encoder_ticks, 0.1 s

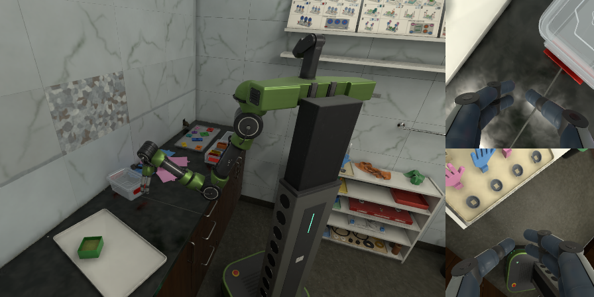R joints 45 27 99 16 -109 125, 440 -606 138, -28 -21 -94, -92 -23 33, 12, tips 0 -15 145, 12 14 147, -12 14 146. L joints 60 15 110 28 -112 108, 328 625 104, -16 22 -96, 91 -36 -23, 14, tips 0 16 145, 12 -15 147, -12 -15 147. Torso joints 637. Base. Camera -691 725 866, 79 -40 -46, -43 -90 6
2558,2354,3173,2224,812,3466,12,0,-15,145,12,14,147,-12,14,146,2733,2224,3298,2362,779,3275,14,0,16,145,12,-15,147,-12,-15,147,637,0,0,2048

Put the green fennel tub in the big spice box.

2558,2353,3173,2224,812,3466,13,0,-16,146,12,13,146,-12,14,146,2818,2285,3208,2348,781,3204,14,0,16,146,12,-15,147,-12,-15,147,637,0,0,2048
